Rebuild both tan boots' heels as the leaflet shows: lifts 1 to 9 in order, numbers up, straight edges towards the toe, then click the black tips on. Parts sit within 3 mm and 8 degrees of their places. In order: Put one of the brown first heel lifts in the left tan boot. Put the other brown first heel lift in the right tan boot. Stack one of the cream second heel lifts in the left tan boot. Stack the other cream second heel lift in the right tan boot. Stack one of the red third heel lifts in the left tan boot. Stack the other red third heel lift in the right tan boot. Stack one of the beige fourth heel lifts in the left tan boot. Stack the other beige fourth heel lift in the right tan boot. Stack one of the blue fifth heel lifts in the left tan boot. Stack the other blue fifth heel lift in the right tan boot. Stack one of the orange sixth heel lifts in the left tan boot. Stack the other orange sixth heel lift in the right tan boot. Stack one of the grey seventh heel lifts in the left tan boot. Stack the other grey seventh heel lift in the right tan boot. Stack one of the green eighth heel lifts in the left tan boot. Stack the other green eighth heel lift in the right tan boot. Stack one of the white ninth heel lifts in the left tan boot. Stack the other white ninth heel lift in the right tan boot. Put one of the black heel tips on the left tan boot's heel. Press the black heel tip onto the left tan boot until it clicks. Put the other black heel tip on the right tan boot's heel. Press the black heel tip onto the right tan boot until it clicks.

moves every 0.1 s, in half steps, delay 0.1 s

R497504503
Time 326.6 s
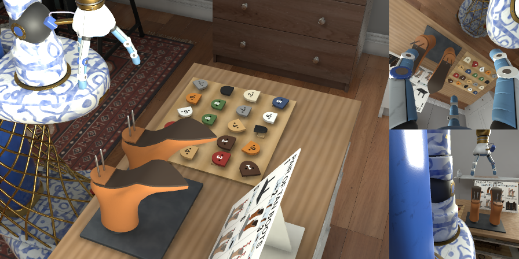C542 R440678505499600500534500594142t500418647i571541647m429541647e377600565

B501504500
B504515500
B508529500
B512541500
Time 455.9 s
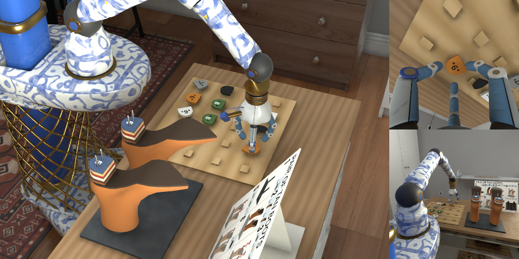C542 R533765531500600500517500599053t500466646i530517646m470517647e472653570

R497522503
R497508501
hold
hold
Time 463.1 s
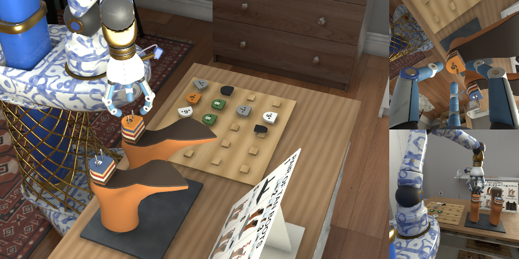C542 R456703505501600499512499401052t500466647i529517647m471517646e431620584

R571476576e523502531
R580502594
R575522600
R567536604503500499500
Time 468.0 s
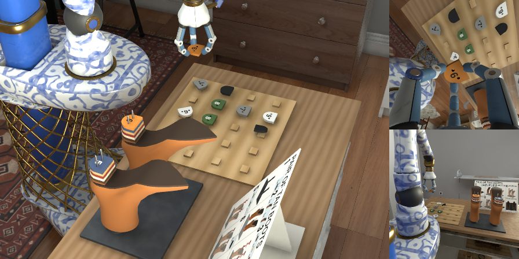C542 R494711577500600501513501401039t500474646i524514646m476514646e414615594

R503414399
R498428391
R490444382498500499500
R482460375496500499500
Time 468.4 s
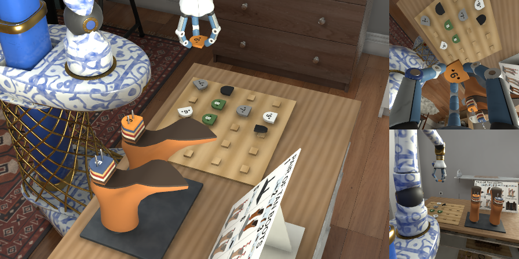C542 R495694555500600501512501401039t500474646i524514646m476514646e421616597

R473476372e631534501
R465488371e630540480
R454498376e613542457
R444504376e596544438
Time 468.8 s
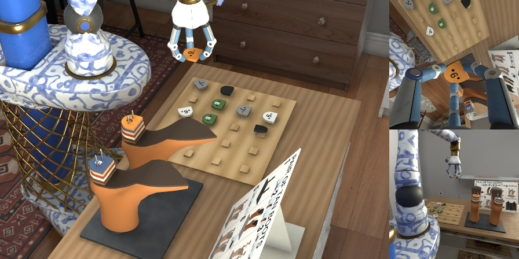C542 R491690531500600501513501401039t500474646i524514646m476514646e433619595

R435510382e580546428
R429516388
R423522393i481489491m519491491
R417526397
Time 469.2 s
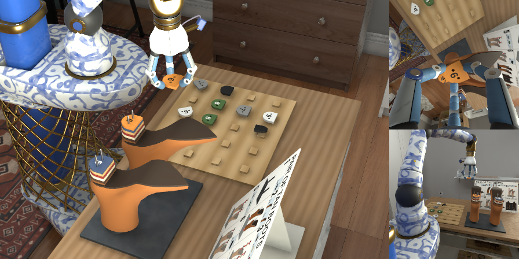C542 R476692502500600501513501401039t500474646i524514646m476514646e445626579

R411532403
R406534410496500501500
R404538418
R405540426
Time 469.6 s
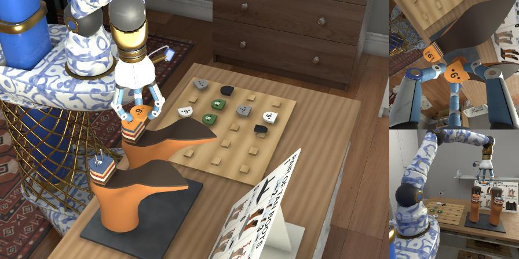C542 R459698483500600501513501401039t500474646i524514646m476515646e445630566

R415538441
R433532455e507544443
R454524473
R472516484
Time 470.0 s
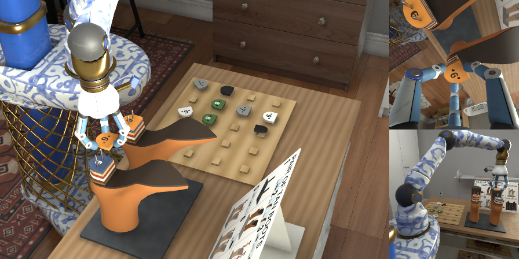C542 R441706469500600500513500401039t500474646i524514646m476515646e441637552

R483510494
R492506499
R496502501
hold
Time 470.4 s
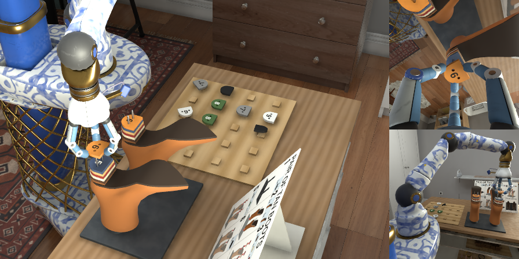C542 R438708468500600500513500401039t500474646i524514646m476515646e441638551

hold
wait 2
R497506503501502498500
R497510503
R496512501501502498500
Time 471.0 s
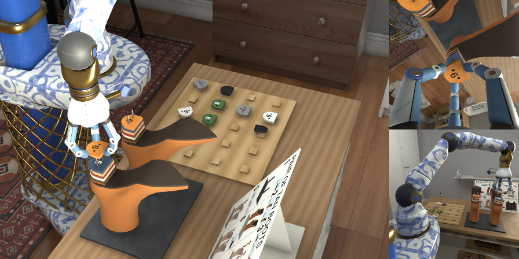C542 R438708468500600500512500401039t500474646i524514646m476515646e441638551

R497510501
R497510501
R497508503t500514495m518490492
hold
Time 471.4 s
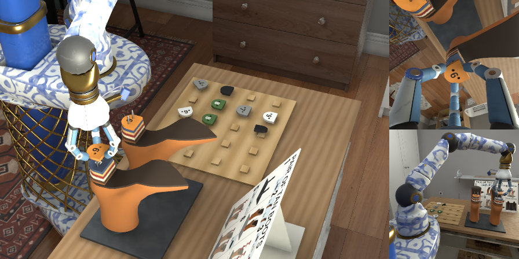C542 R438711468501600500511500401039t500474646i524514646m476515646e441638551

hold
hold
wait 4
R497526503
R497546503
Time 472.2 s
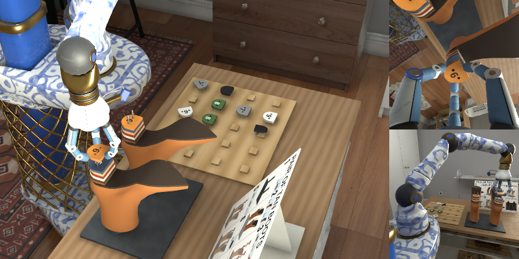C542 R438711468501600500511500401039t500474646i524514646m476515646e441638551

R497542501
R497522501
R497510501
hold
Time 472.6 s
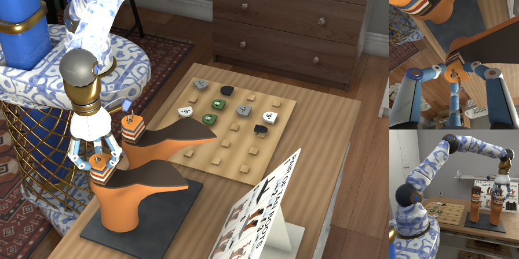C542 R438718468501600500511500401039t500474646i524514646m476515646e442640550

hold
Rt500510496i485493494m514492495
R496502501t500504499i495497499m505497499
Rt500499500i501500500m499500500
R497502501t500499500i501500500m499501500
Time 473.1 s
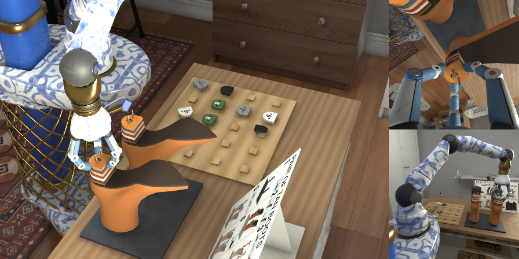C542 R438718468501600500511500401039t500474646i525514646m476515646e442640550

Rt500498500i501501500m499501500
R497498501t500498500i501501500m498501500
R497478501t500496500i503502500m497502500
R499454504
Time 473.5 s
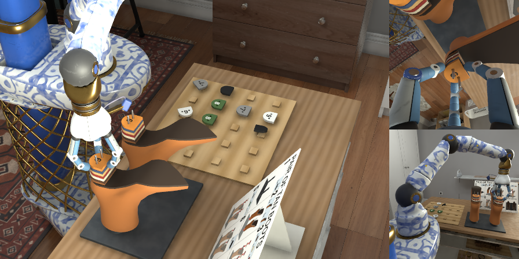C542 R438718468501600500511500401045t500471647i527515647m474516646e442640550

R505430515t500497500m499500500
R520418533t500498500m499500500
R547432561
R567456587e535476569
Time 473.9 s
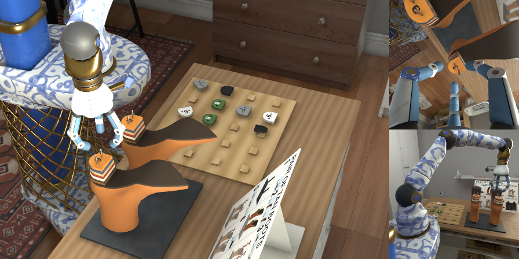C542 R443701474501600500511500401051t500467647i529517647m472517646e440633558

R581482601
R586500606
R586516606
R584524606
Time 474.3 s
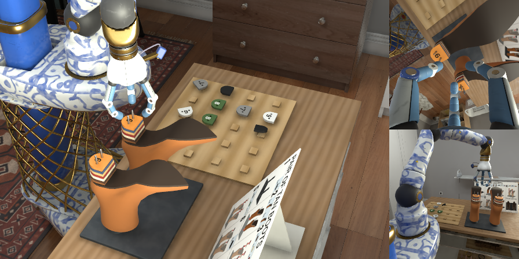C542 R462700496501600499511499401051t500467647i529517647m471517646e441624578

R584530606502498501500
R582534605e535508544
R581540602e545514541
R581544602
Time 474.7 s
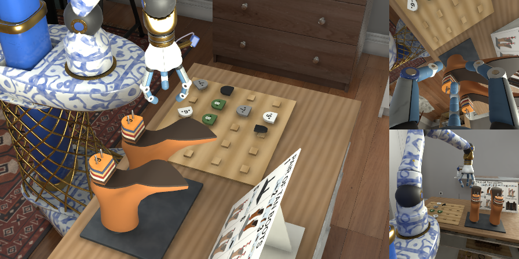C542 R478706515500600500512500401051t500467647i529517647m471517646e439622588

R581546602
R578548599
R576554597
R574558596
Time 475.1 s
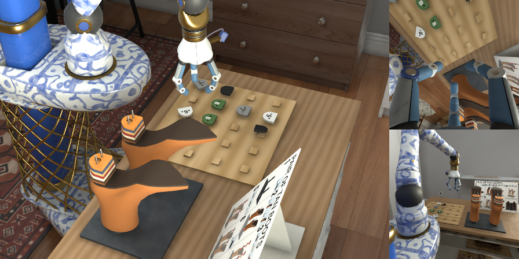C542 R496717536500600500512500401051t500467647i529517647m471517646e442622597

R577562595e589552537
R573566593500498500500
R571572588
R568578585
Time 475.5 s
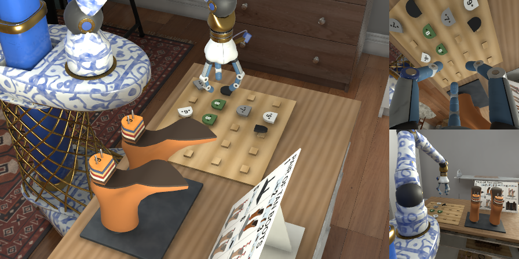C542 R514733558499600499513500401051t500467647i529517647m471517646e455630608

R565588580
R558590571
R543586553
R530576536
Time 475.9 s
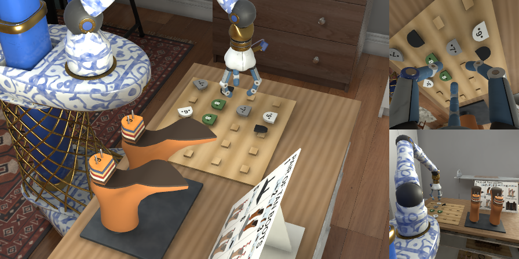C542 R526749572499600500513500401051t500467647i529517647m471517646e464638613

R515556518
R504534506
R497518501
R498510499
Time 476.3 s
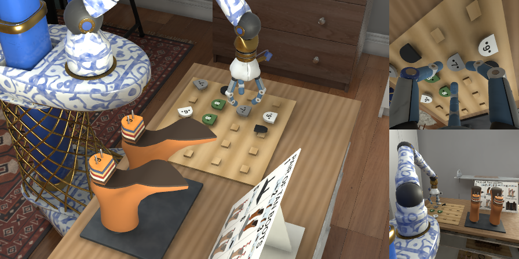C542 R529760575500600500513500401051t500467647i529517647m471517646e471646614

R498506499
hold
hold
hold
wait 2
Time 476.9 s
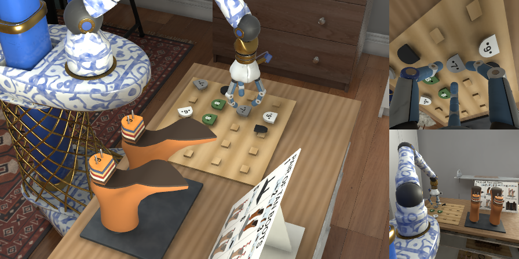C542 R529761575500600500513500401051t500467647i529517647m471517646e472646614

R498498499
hold
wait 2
R496520499
R496540499e541552493
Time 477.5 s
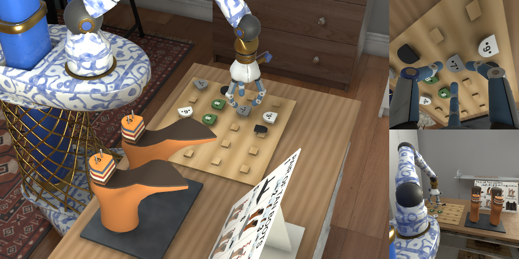C542 R529761575500600500513500401051t500467647i529517647m471517646e471646614

R498546499
R497536501
R496520501
hold
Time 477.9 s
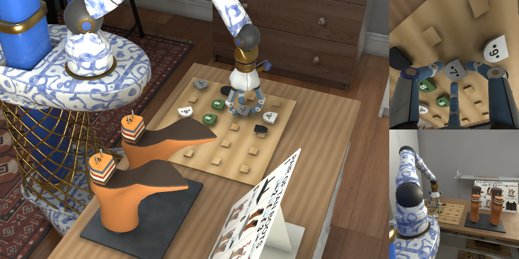C542 R529769575500600500513500401051t500467647i529517647m471517646e475651614

hold
R498500499
Rt500503500i498499500m502499500
R497502501t500505500i496497500m503497500
R497502501t500505500i496497500m503497500
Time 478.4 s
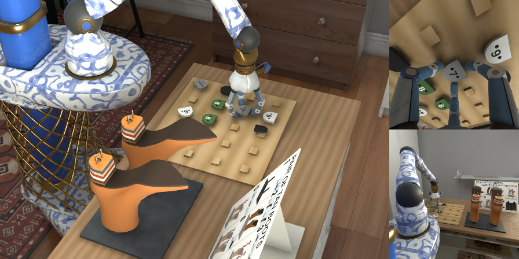C542 R529770575500600500513500401050t500467647i529517647m472517646e476651613

R497502501t500505500i496498500m503498500
Rt500505500i495498500m504498500
Rt500501500i498499500
R497498501t500503499i496497499m504498499
R497480501t500509496i488493495m511494495
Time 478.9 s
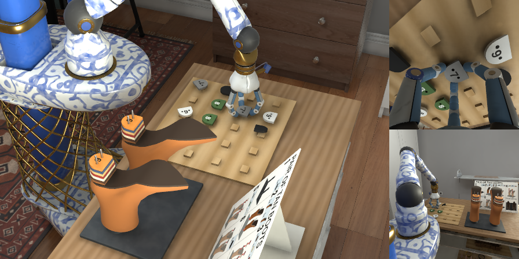C542 R529770575500600500513500401041t500473647i525514647m475514647e476651614

R496454499t500515494i481489491m517490492
R495422496t500516493i480489490m518490491
R492396493t500515494m518490492
R488380485i481489491
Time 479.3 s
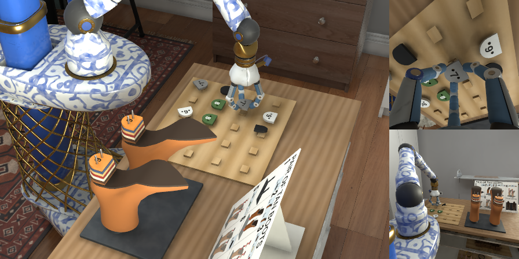C542 R529761574500600500513500401037t500475646i524514646m476513646e471646614

R485376478e481476489
R478374465e483480483
R472378458
R464384445
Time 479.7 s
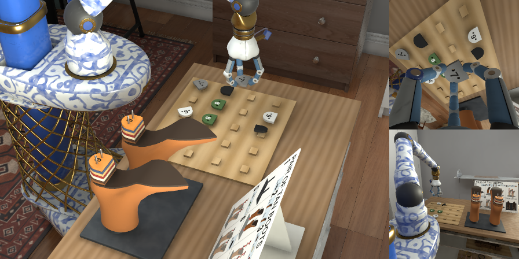C542 R526732568501600500513500401037t500475646i523514646m476513646e457632611

R455392434
R446402424
R436414416499502502500
R427428411
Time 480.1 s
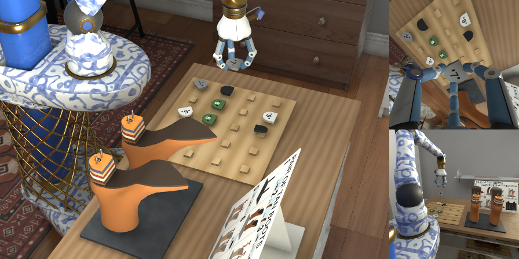C542 R518712556501600500513500401037t500475646i523514646m476513646e449626606

R421444411
R413456410e517508464
R408468411e521510465
R401480412e522510461
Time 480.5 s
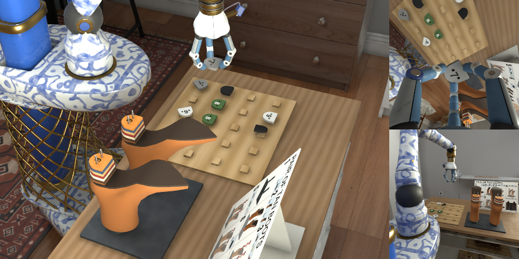C542 R500699534500600501512501401037t500475646i523514646m476513646e440621596

R396492415i482488491m518491492e523512459
R394504422498502499500e525514460
R392514428
R390524432
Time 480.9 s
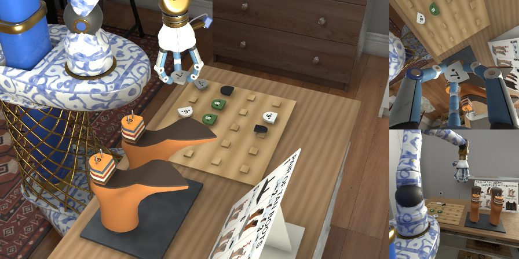C542 R481697518501600501512501401037t500475646i524514646m476514646e437620591

R396532440
R412534454
R431534467
R456526480
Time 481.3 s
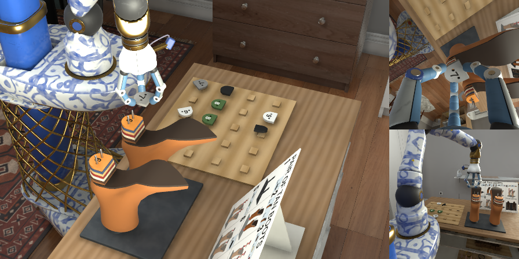C542 R460703505501600501512501401037t500475646i524514646m477514646e435621584

R474518491
R484512497
R492506499
R496502501
